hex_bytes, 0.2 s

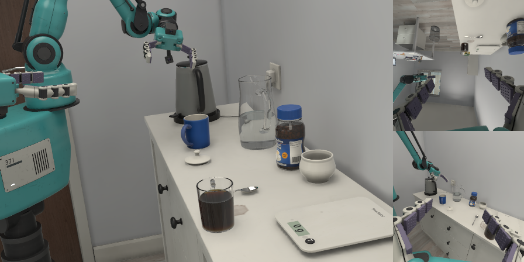R -299 173 997, 68 13 72, 71 12 -69, 116. L -93 218 1415, 7 40 -91, 95 25 18, 116. Camera 1307, -3 29 96, 100 9 0

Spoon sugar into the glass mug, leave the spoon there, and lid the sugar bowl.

8008008008008008000007FF8198E77E7951951000
